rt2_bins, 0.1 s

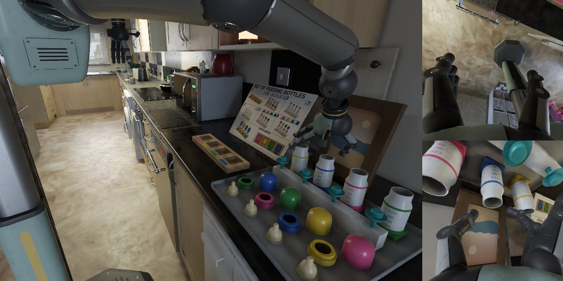R 639 -549 1062, 46 12 -88, -27 96 -1, 51, tips 0 -36 145, 23 103 129, 0 33 147, -23 103 129. L 363 318 1300, 0 1 -100, 0 -100 -1, 126, tips 0 76 145, 23 -74 147, 0 -74 147, -23 -74 147. Base. Camera -18 -794 1331, 59 72 -37, 77 -63 0

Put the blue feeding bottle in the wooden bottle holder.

0 128 128 124 127 134 134 151 128 128 128 128 128 128 128 128 128 128 128 128 128 128 128 128 128 128 0 128 128 128 128 128 128 128 128 128 128 128 128 128 128 128
